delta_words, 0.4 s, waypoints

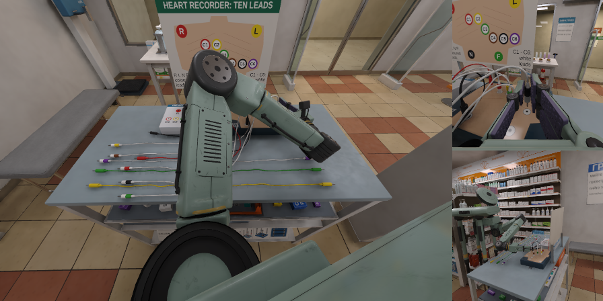R 211 341 527, -28 4 96, 96 -3 28, 11. Base. Camera 1343, 0 76 64, 100 0 0

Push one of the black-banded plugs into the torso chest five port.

R left 4 down 21 away 14 tipleft 1 close 11 B500500500
